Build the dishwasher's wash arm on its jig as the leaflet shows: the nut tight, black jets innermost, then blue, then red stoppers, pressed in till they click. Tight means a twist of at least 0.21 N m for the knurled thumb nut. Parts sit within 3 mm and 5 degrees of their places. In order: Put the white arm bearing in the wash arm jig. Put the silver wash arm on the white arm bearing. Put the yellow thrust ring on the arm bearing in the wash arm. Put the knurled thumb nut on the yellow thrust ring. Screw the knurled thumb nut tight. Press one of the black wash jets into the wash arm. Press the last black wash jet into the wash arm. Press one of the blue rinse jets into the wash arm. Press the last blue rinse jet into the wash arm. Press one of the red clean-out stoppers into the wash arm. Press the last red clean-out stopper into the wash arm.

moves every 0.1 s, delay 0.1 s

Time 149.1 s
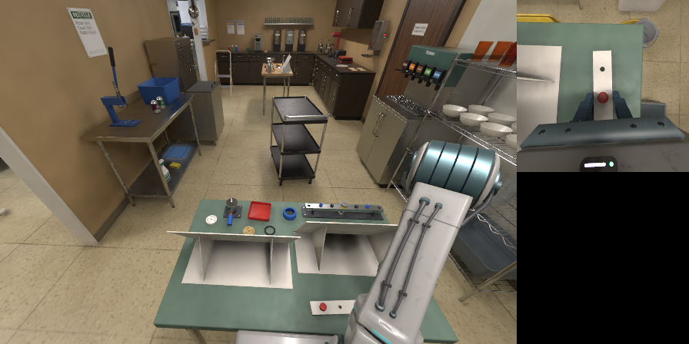C538 R613693312540592503507500400037e575553312

R500505500
hold
hold
R499500500500500500463
hold
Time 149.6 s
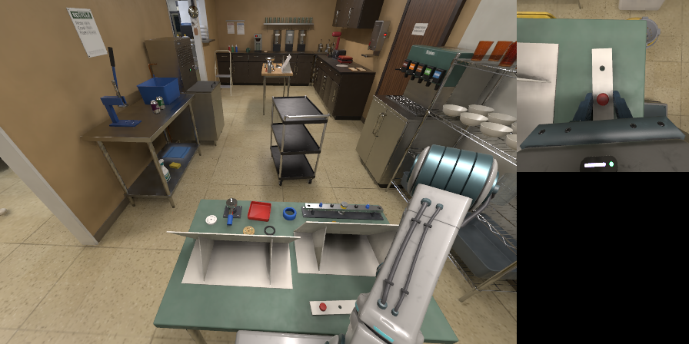C538 R613696312540592503507500400037e577555314

R500500500
hold
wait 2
R500492500
R503484501500499500500
R515477503500496501500
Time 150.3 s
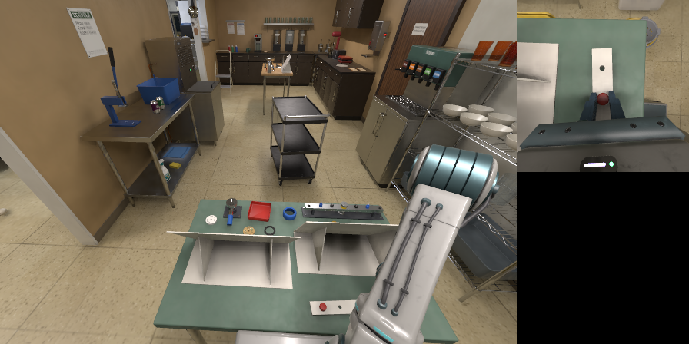C538 R613695312540592503507500400021e576555313

R529477506499491502500
R544482510499487502500
R552489514499484502500
R556494517499482502500
R557496519500481502500
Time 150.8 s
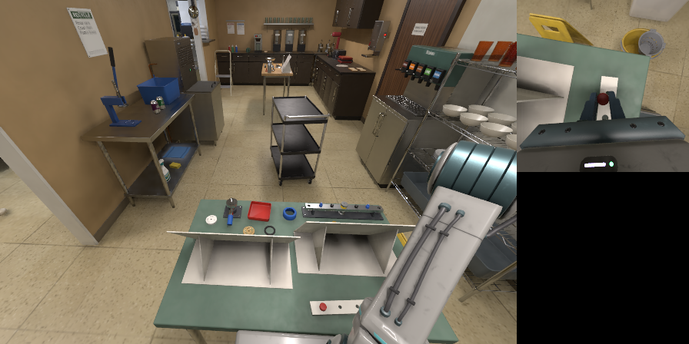C538 R629686316536593508523499403021e579549303

R556497522500481502500
R554497525501481501500
R551496530501481501500
R549495534501481500500
R544493539501481500500
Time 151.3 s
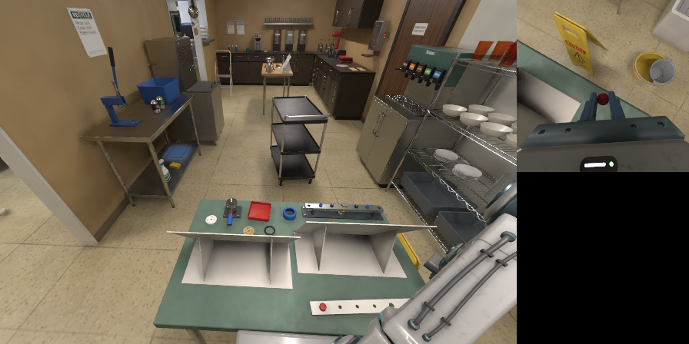C538 R657685326529594518554500416021e597556291

R539491544502482500500
R532489549502483499500
R525488553502484499500
R515488557502485499500
R507487558502486499500
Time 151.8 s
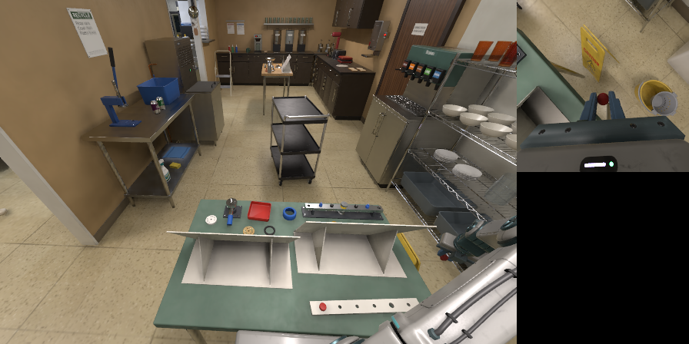C538 R676680348522594527577501436021e609570290

R497487558502488498500
R489487558502490499500
R481489557502491499500
R477490555501492499500
R473492553501493499500
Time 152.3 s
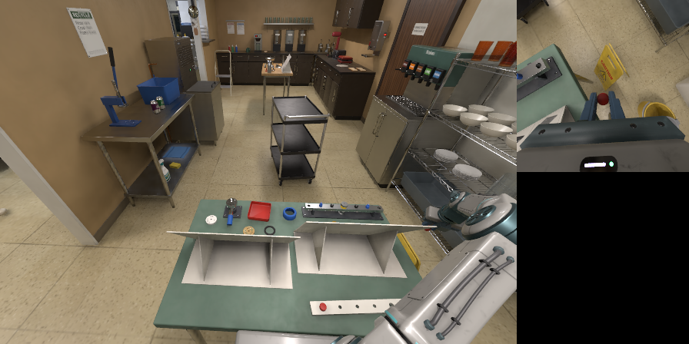C538 R675674377517593534588501453021e609580302

R469493551501494499500
R467497549501495499500
R466500548501496499500
R466507545501497499500
R469512539501497500500
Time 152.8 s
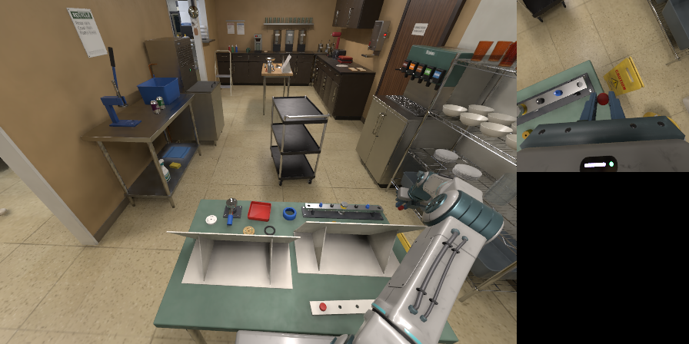C538 R660672404515592536593500463021e601586317

R478516525501498500500
R489515513
R496512505
R499508502
R500505500
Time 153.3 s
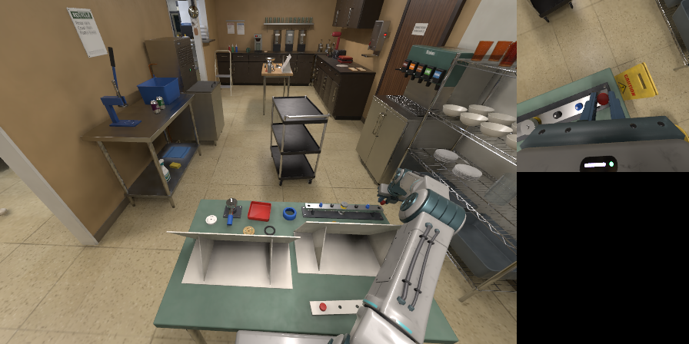C538 R651678416514591538594500465021e597593325

R501502499
R500501499
hold
hold
hold
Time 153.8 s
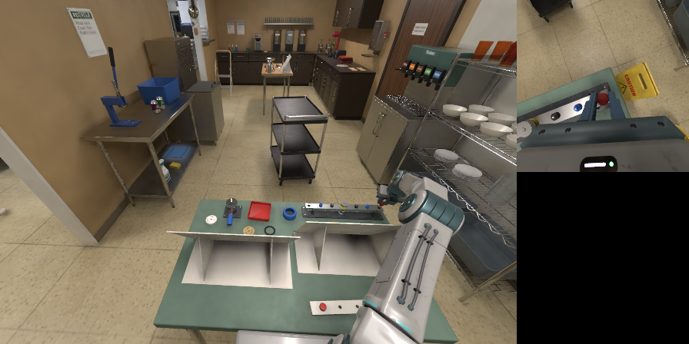C538 R651680416514591538594500465021e597594325

hold
R500505500
R499509500
R499513500
R499512500
R500512500
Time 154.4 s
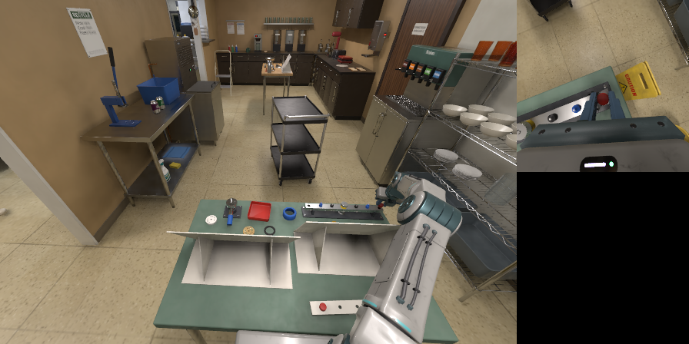C538 R651683416514592538594500465021e597595326

R500510500
R500508500
R500506500
R500506500
hold
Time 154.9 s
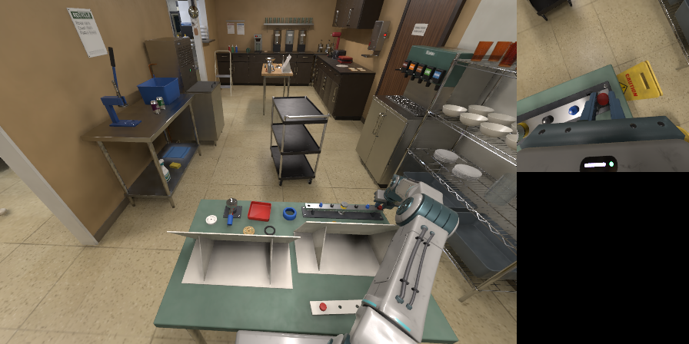C538 R651687416514591538594500465021e598598327

hold
R500504500
R500502500
R500500500
R500499500
